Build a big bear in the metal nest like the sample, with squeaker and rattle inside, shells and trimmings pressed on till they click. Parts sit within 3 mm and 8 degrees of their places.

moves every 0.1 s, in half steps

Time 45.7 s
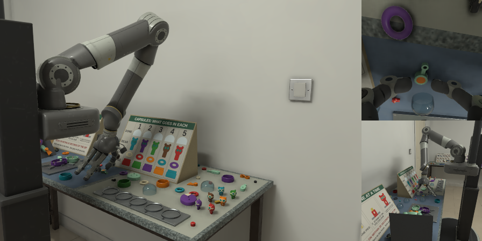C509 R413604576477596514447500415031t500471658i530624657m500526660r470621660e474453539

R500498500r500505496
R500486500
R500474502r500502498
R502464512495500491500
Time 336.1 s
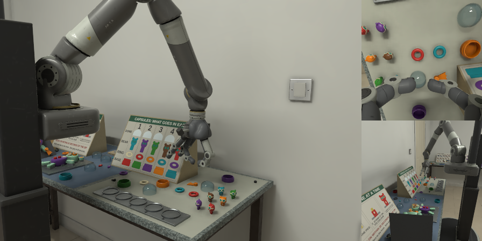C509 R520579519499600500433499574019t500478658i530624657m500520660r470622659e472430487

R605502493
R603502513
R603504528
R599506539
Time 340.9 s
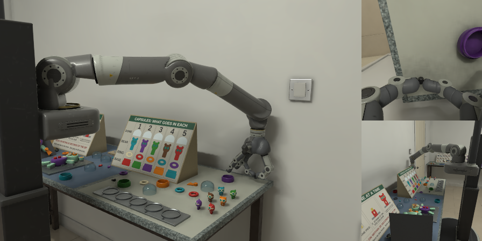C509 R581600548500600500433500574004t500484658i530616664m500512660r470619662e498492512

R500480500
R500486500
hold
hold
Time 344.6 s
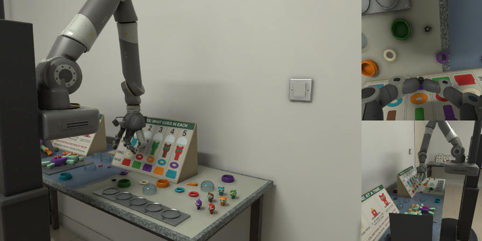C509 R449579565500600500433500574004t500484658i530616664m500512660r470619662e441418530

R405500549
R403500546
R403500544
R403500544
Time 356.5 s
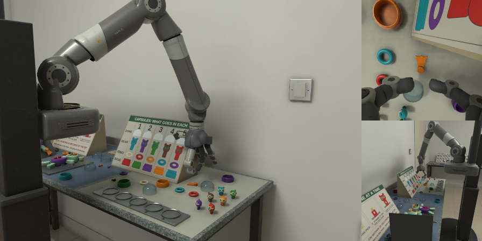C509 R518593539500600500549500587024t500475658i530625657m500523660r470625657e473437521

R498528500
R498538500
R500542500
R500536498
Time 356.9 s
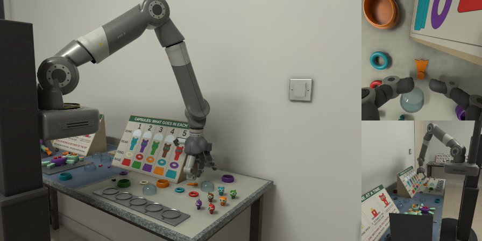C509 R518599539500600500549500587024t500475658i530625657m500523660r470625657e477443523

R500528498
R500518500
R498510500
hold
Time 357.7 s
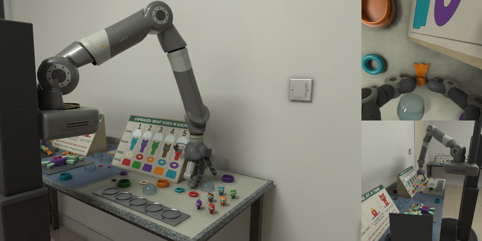C509 R518605538500600500549500587019t500478657i530625657m500520660r470625657e479446523

Rt500504500m500495500
Rm500495500
Rt500503500m500495500
Rt500503500m500495500
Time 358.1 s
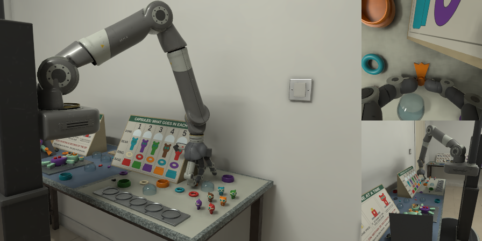C509 R518605538500600500549500587010t500481658i530625657m500515660r470625657e479446523

Rt500500499i500499501m500498498r500499501
Ri500497503m500498498r500497503
R500500500i500496503r500496504
R500496500t500502499i500496503
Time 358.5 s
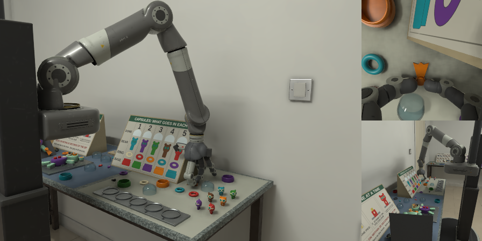C509 R518605538500600500549500587010t500481658i530621660m500514660r470622660e479446523

R500494500i500497502r500497502
R500492500i500496503
R500486500i500496503m500498500r500498502
R500480500r500496503
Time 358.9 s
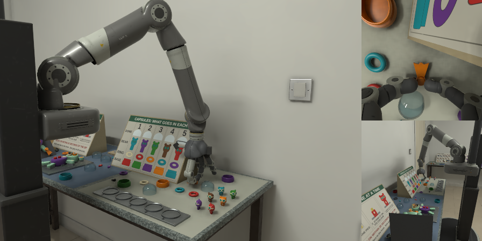C509 R518602538500600500549500587010t500481658i530617663m500514660r470619662e478445523

R498476500
R500476500t500501500i500499501r500499501
R500480500r500499500
R500486500
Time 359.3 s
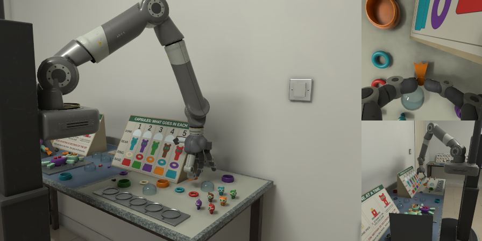C509 R518598538500600500549500587009t500481658i530616664m500514660r470615665e475441522

Rm500497499r500499500
hold
hold
R500512500
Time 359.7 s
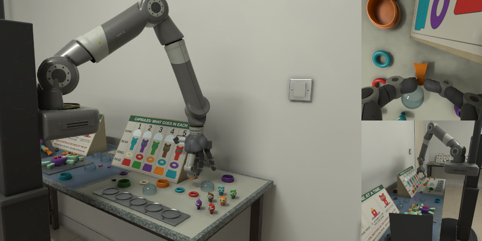C509 R518597538500600500549500587009t500481658i530616664m500514661r470615664e475440522

R498524498
R500526498
R500522500
R500518500
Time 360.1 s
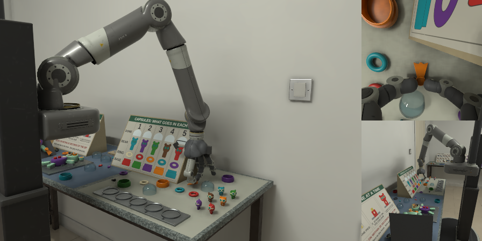C509 R518603538500600500549500587009t500481658i530616664m500514661r470615664e478444523

R500514500
R500512500
R500508500m500498499
Rt500501500m500499500
Rt500499500m500501500
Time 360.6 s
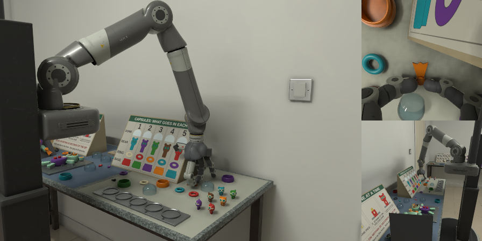C509 R518605538500600500549500587009t500481658i530616664m500513660r470615664e479446523

Rt500498500m500503500
Rt500496500m500504500
Rt500495500m500505500
Rt500498500i500504497m500505500r500504497
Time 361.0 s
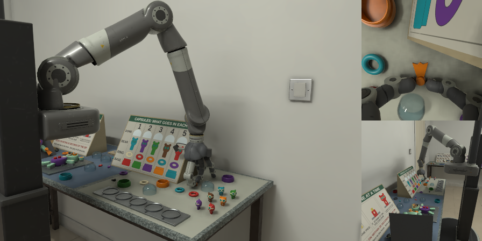C509 R518605538500600500549500587018t500477658i530616664m500518660r470615664e479446523

Ri500506495m500503500r500507495
Rt500501500i500507494r500507495
R500500500502500498500r500505496
R500502500504500499500i500503497
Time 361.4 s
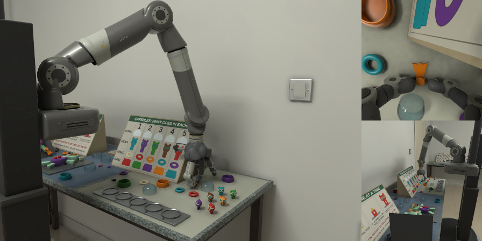C509 R518605538501600501549499587019t500477658i530622659m500520660r470623659e479446522

R500502498504500499500i500502498r500502498
hold
hold
hold
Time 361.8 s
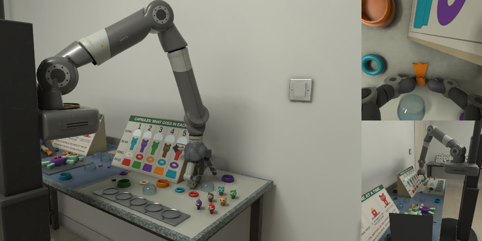C509 R518605538501600502549497587019t500477658i530624657m500520660r470625657e480446521

R498500502
Rt500504500m500495500
Rt500505500
Rt500505500m500495500
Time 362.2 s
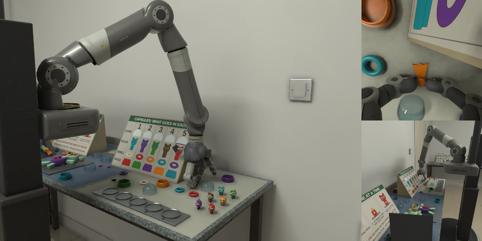C509 R518605538501600503549497587012t500481658i530624657m500516660r470625657e480446521

Rt500504500m500495500
Rt500500499i500499501m500497498r500499501
Ri500497503r500494505
Ri500495504r500493506
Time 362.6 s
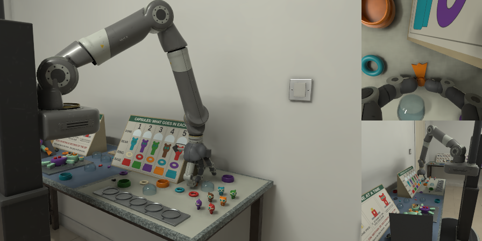C509 R518605538501600503549497587011t500481658i530622659m500515660r470622659e480446521

R500498500t500502499i500494505m500496499r500492506
R500496500t500503499i500494505m500497499r500492506
R500494500i500495504r500493505
R500492500i500494505
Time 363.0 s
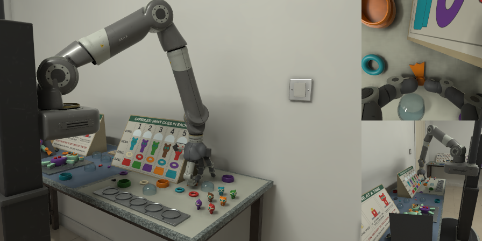C509 R518604538501600503549497587009t500481658i530616664m500514660r470613666e479446521

R500486500i500494504
R498480500
R498476500r500499501
R500476500
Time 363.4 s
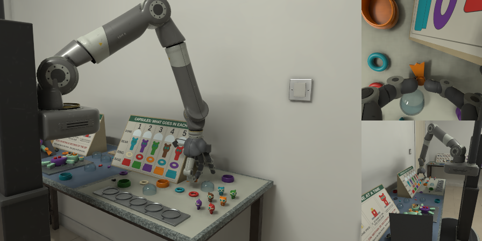C509 R518601538501600503549497587009t500481658i530610668m500514660r470611667e477442520

R500482500
R500486500
hold
R500498500
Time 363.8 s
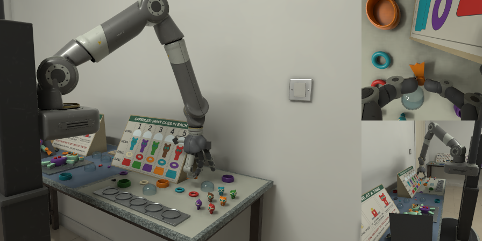C509 R518597538501600503549497587009t500481658i530610668m500514660r470611668e476440519

hold
hold
R500486498
R499470496
R493458483
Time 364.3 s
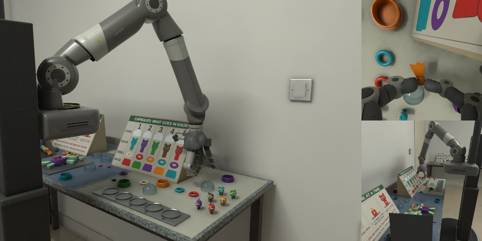C509 R517593538501600503549497587009t500481658i530610668m500514660r470611668e474438518

R485450467
R478440448
R469434434e452440457
R465426433
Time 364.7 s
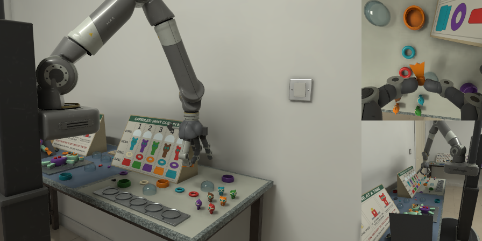C509 R512579525502600503549497587009t500481658i530610668m500514660r470611668e466426510

R463420445500498502500
R462422471498488502500
R462432498498478502500
R462450518500470502500
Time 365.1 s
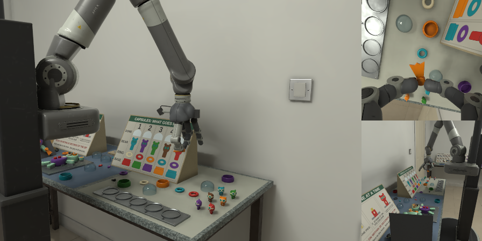C509 R503563521502600503538497592009t500481658i530610668m500514660r470611668e450413503

R463464526500464502500
R460474532500464502500
R459476536500464500500
R455480539500464502500
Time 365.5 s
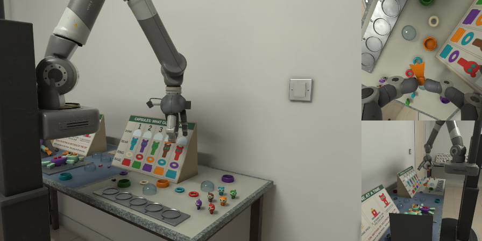C509 R494557528501600503511497599009t500481658i530610668m500514660r470611668e441409502

R452482545500464502500
R442486553500468500500
R431490561500474500500
R422494568500482502500
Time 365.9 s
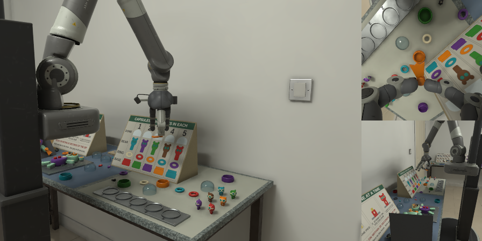C509 R480554540500600502488498599009t500481658i530610668m500514660r470611668e433406503

R421498572500490502500
R423500572
R421500574502496500500
R419500571502496500500
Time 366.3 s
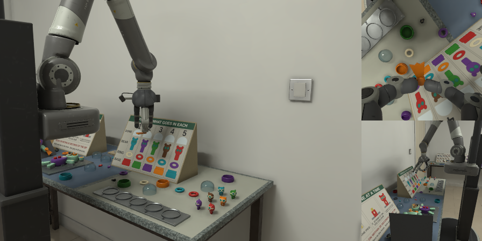C509 R462554556500600502484498599009t500481658i530610668m500514660r470611668e427405508

R420502568502496500500
R416508563500496502500
R411514556500496502500
R408520549
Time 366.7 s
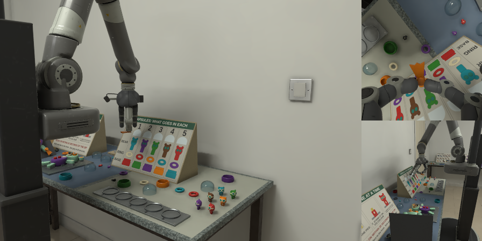C509 R443556570500600502481498598009t500481658i530610668m500514660r470611668e424406515

R406526543502498500500
R404528539502496500500
R403530534
R403532532502498502500
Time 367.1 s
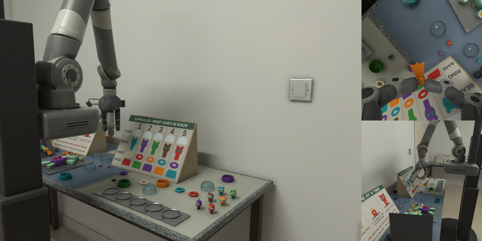C509 R424562577500600502479498598009t500481658i530610668m500514660r470611668e420408525

R402532528
R400530526
R399528521
R398526513502498500500
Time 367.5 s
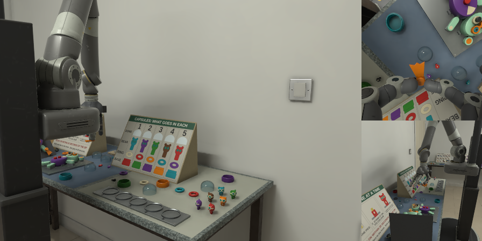C509 R398570583500600502479498598009t500481658i530610668m500514660r470611668e412412537

R399526507
R398526503
R397528499
R397530499
